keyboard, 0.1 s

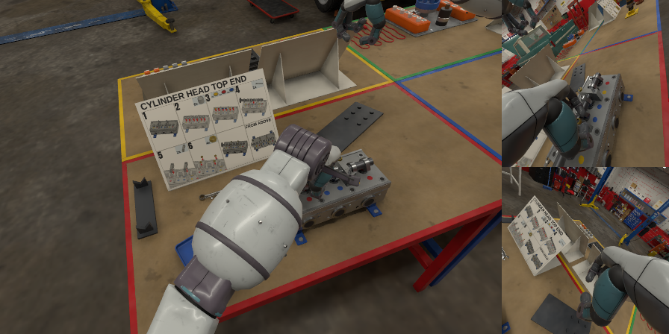R 256 388 804, 1 100 0, -74 1 67, 13, tips 24 35 134, 26 82 135, 9 55 92. L 128 598 470, 0 100 0, -44 0 -90, 7, tips 24 -39 133, 26 -78 135, 9 -54 93. Base. Camera 752, -7 73 68, 100 9 0

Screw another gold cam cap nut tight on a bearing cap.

L> a2 w7 x1
